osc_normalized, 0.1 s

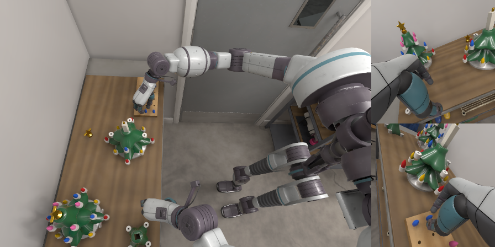R 660 -387 66, 0 0 -100, 76 65 0, 8, tips 21 38 153, 23 78 155, 9 54 93. L 621 84 155, -2 -24 -97, -100 9 0, 35, tips 21 -20 153, 21 -97 155, 8 -54 93. Base. Camera 614 178 995, -14 -44 -88, -99 12 10

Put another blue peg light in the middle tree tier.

[0.000, -0.001, -0.020, 0.000, 0.000, 0.000, 0.87, 0.000, 0.000, 0.000, 0.000, 0.000, 0.000, 0.000, 0.000, 0.000, 0.000, 0.000, 0.000, 0.000, 0.000, 0.000, 0.41, 0.000, 0.000, 0.000, 0.000, 0.000, 0.000, 0.000, 0.000, 0.000, 0.000, 0.000, 0.000]
